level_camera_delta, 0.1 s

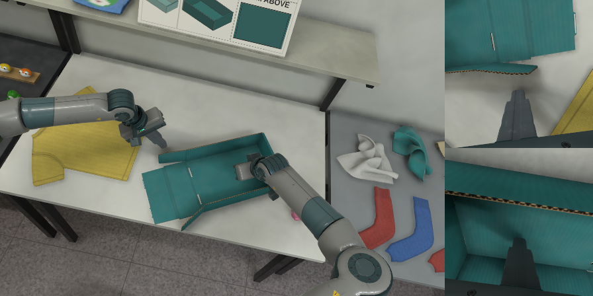R 202 960 530, -18 86 47, -94 0 -35, 0. L -67 933 584, 40 91 14, -85 42 -31, 0. Base. Camera 1745, 12 84 53, 99 -14 0

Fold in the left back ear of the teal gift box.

R500506500500500500500 L501505498 B500500500
